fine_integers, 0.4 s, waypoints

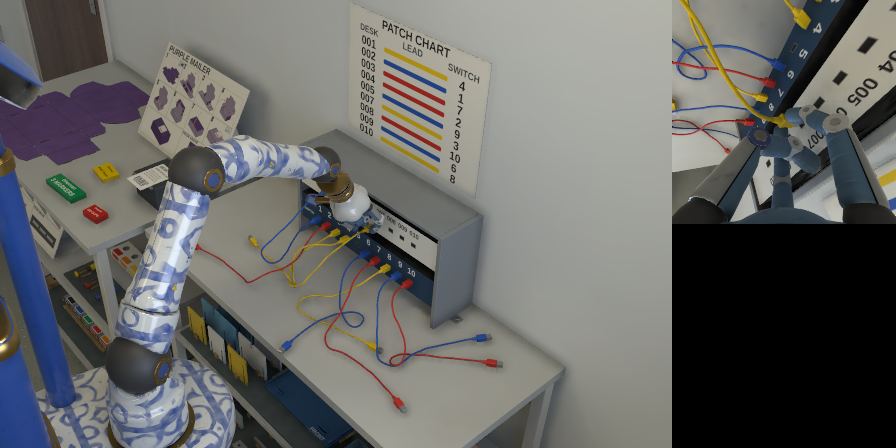R 662 183 196, 50 6 -86, 86 12 50, 19, tips 0 28 101, 12 4 143, -12 3 143. Base. Camera -183 -1025 1291, 43 68 -59, 85 -53 0
66231,18264,19551,17937,20682,5494,1948,0,2792,10099,1223,357,14349,-1223,286,14319,0,0,0

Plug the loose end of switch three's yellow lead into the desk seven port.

67506,18370,19667,17949,20652,5459,410,0,2776,10058,-259,287,13649,248,171,13572,19,2,-1
